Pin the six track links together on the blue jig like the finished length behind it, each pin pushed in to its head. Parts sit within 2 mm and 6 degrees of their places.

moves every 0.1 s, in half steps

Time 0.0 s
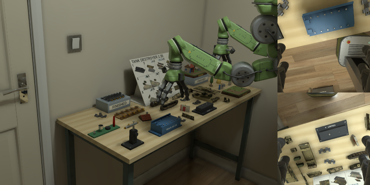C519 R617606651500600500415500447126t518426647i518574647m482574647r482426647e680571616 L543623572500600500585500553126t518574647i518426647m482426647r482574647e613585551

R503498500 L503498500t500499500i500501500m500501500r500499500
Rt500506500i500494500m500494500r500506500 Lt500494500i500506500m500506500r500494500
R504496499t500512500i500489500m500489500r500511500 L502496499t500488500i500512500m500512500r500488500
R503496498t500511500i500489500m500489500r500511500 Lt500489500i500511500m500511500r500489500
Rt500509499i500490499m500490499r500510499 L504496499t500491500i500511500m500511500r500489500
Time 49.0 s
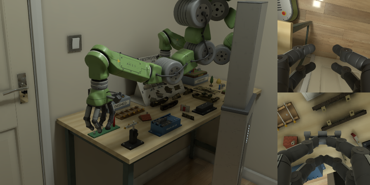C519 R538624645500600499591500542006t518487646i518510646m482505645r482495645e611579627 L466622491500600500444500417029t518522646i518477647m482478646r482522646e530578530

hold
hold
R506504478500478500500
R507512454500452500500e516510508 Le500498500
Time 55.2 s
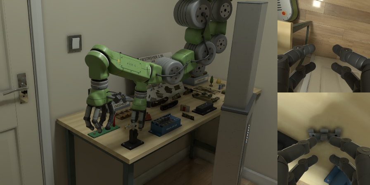C519 R503661571495600494522507597019t518482646i518517647m482517646r482481646e572592614 L466621491500600500444500417029t518522646i518477647m482478646r482522646e530578530

R503532500t500504500i500495500m500495500r500504500
R503516500t500504500i500495500m500495500r500504500
R500504500t500504500i500495500m500495500r500504500
R501502502t500504500i500494500m500495500r500504500
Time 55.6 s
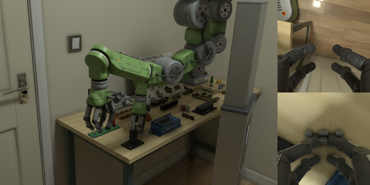C519 R502664571495600494522507597010t518487646i518512647m482511647r482486646e572593614 L466621491500600500444500417029t518522646i518477647m482478646r482522646e530578530

Rt500499500i500499499m500495500r500504500
R504500502i500500499m500495500r500504500
Rm500495500r500504500
Rr500505500
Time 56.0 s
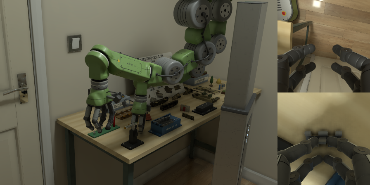C519 R502664571495600494522507597011t518485646i518512647m482506647r482491646e572593614 L466622491500600500444500417029t518522646i518477647m482478646r482522646e530578530

Rr500505500
Rr500503500
Rt500507498i500490496m500489495r500509496
Rt500513494i500481491m500480489r500518490
Rt500517492i500476488m500474485r500524486
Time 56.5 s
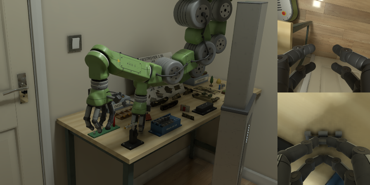C519 R502664571495600494522507597007t518487646i518510646m482504646r482493646e572593614 L466621491500600500444500417029t518522646i518477647m482478646r482522646e530578530

R503494500
R503490500t500515493m500476486
R503484500
R500464500
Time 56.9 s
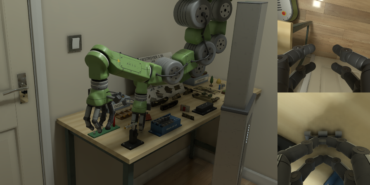C519 R503662571495600494522508597006t518487646i518510646m482504646r482494646e572593614 L466622491500600500444500417029t518522646i518477647m482478646r482522646e530578530

R500440500
R503434500
R504444502
R503468500
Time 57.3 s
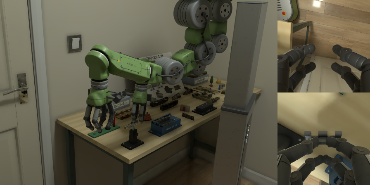C519 R503650571494600493522508597006t518487646i518510646m482504646r482494646e573591615 L466621491500600500444500417029t518522646i518477647m482478646r482522646e530578530

hold
hold
R503498500
R504492502
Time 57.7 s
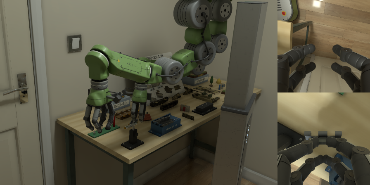C519 R502649571495600494522507597006t518487646i518510646m482504646r482494646e572590614 L466622491500600500444500417029t518522646i518477647m482478646r482522646e530578530

R509470505500496500500
R521448511500488500500
R556444530501466502500
R591458548501442502500
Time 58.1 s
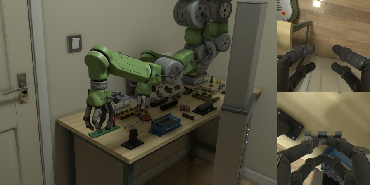C519 R510640575495600493505507600006t518487646i518510646m482504646r482494646e577589617 L466622491500600500444500417029t518522646i518477647m482478646r482522646e530578530

R615476560500428500500
R619492562502426499500
R611500558502428499500
R602504553500434497500
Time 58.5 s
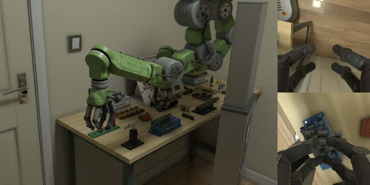C519 R534638587498600491455507589006t518487646i518510646m482504646r482494646e598588630 L466621491500600500444500417029t518522646i518477647m482478646r482522646e530577530

R587512546500444497500 L500500500
R572520540502452499500
R552528531502464499500
R534534521502478499500
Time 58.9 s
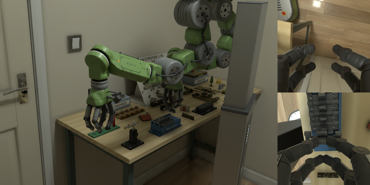C519 R547642595502600491430507571006t518487646i518510646m482504646r482494646e612586637 L466621491500600500444500417029t518522646i518477647m482478646r482522646e530578530

R517532512
R505524506
R501514502500500500500
hold
